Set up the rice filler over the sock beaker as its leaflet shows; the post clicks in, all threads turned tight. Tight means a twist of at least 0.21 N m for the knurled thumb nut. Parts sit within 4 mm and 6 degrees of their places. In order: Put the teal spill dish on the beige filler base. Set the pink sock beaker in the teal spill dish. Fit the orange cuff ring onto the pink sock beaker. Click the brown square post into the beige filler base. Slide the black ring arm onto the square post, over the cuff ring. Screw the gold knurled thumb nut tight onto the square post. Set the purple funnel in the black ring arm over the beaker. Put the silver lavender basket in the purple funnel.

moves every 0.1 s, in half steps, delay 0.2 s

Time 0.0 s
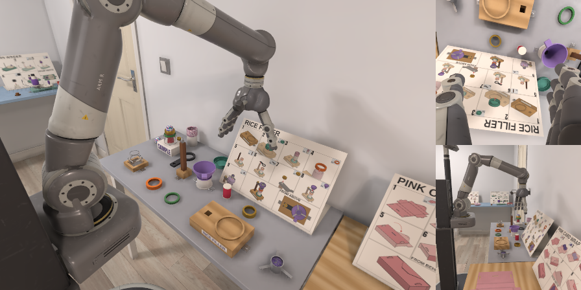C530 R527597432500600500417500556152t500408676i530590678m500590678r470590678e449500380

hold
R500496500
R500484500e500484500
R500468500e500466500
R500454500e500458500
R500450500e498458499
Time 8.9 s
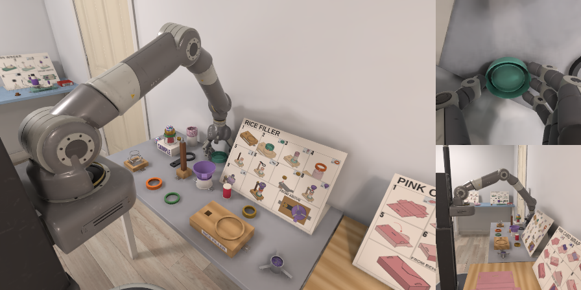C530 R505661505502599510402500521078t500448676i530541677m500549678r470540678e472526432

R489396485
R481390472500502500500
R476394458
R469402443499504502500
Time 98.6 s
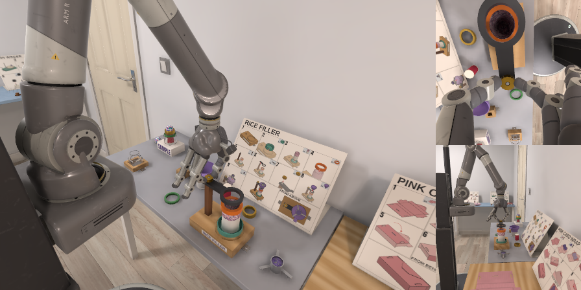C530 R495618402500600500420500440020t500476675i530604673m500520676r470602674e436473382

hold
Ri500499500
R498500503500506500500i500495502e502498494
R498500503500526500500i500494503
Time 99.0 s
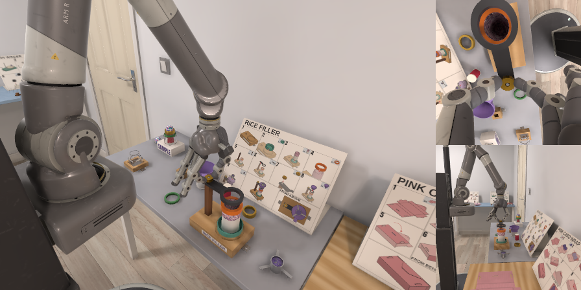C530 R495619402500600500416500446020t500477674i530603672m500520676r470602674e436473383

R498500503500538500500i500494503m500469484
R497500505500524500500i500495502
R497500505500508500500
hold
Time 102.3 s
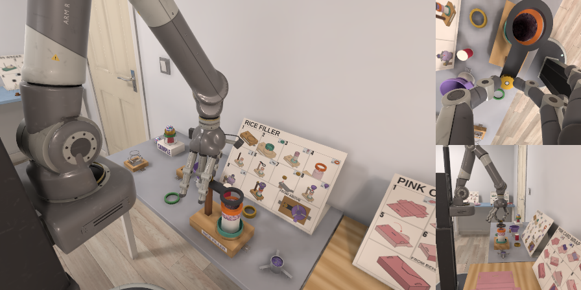C530 R495619403500600500454500411019t500475675i530603672m500518677r470605672e437472381

R499500502500558500500r500494503
R500498500500540500500
R500500500500516500500
R500500500
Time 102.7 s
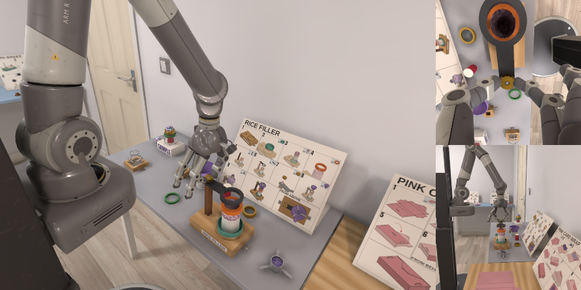C530 R495619403500600500421500439020t500475675i530596675m500518677r470598675e436472382

hold
R499500502500502500500
R499500502500512500500
R499500502500524500500
R499500502500522500500
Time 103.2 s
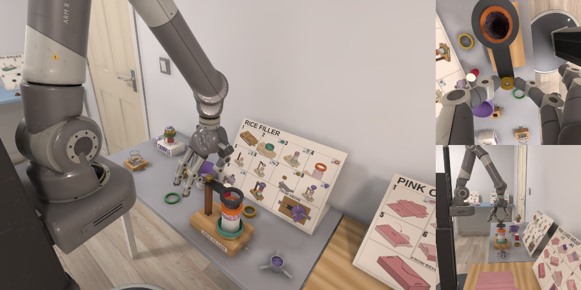C530 R495618403500600500417500445020t500475675i530595676m500518677r470595676e436473382

hold
hold
Rt500521492m500468487r500499500
Rt500512497i500499501m500478491
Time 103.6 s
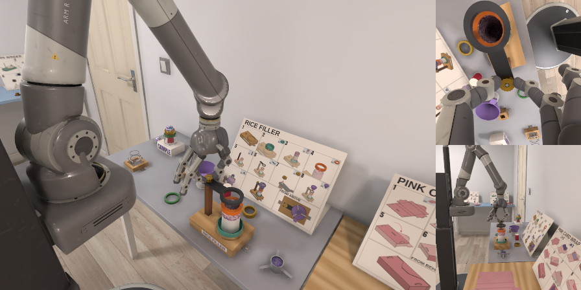C530 R495619402500600500410500456019t500476675i530595676m500518677r470595676e436473383

Rt500493506i500498502m500498502r500498501
R498500506t500460508i500497501m500532507r500498501
Rt500444504i500496502m500564503r500497502
Rt500445497i500497501m500555500r500497501
Rt500463492
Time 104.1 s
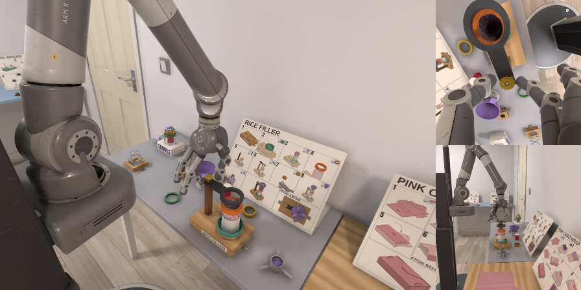C530 R495618403500600500410500456056t500456683i530593677m500535684r470593677e436473383

Rm500520494r500499500
Rt500490496
Rt500497498i500498500m500507497r500499500
R500484500t500507499i500490500m500492499r500490500
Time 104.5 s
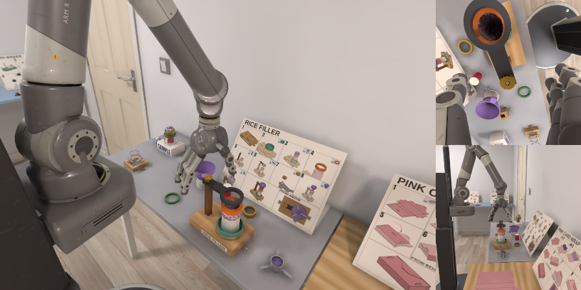C530 R495618403500600500410500456150t500411677i530591678m500585680r470590678e436473383

R500464500t500511499i500488500m500490499r500488500
R498458506501490498500t500511499i500489499m500490499r500489499
R497464518500476500500t500509499i500489499m500490499r500490499
R498474533499458502500t500507500i500496500m500496500r500496500
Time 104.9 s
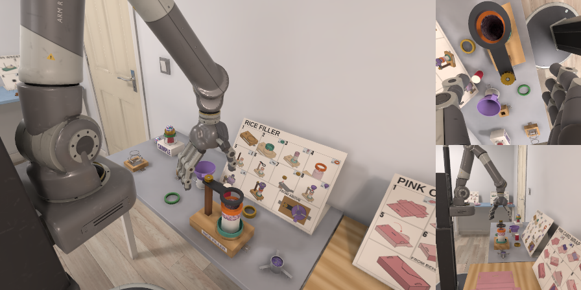C530 R495613403500600500411500455138t500418676i530579679m500579679r470579679e434471379

R498482548500440500500t500506500i500495500m500495500r500495500
R494490553500430500500t500499501
R493494554500428500500t500495500i500499500m500499500r500499500
R495498558500428500500t500502500i500499500m500499500r500499500
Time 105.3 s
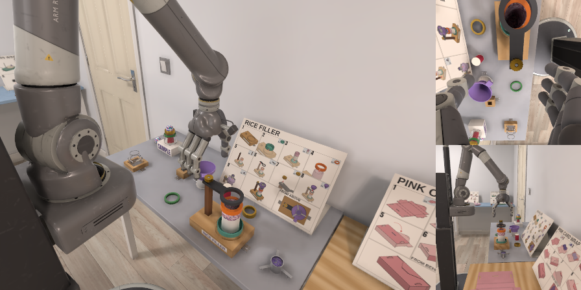C530 R494608411500600500434500425122t500426676i530571678m500571678r470571678e431470376

R495502558500426500500t500509501i500495501m500495501r500495501
R495506555502426501500t500502499i500499500m500499500r500499500
R495508555502426501500t500504500i500498500m500498500r500498500
R495512555502426501500t500500499i500502499m500502499r500502499
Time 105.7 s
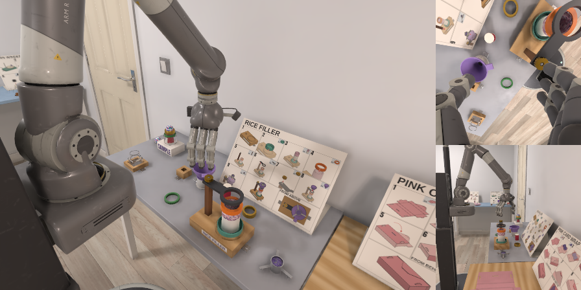C530 R493608424500600500485500401117t500428677i530568678m500568679r470568678e433472381

R495516555500426500500i500501500r500501500
R495520555501426498500m500501500
R494526557502426501500i500501500
R493536554502428501500
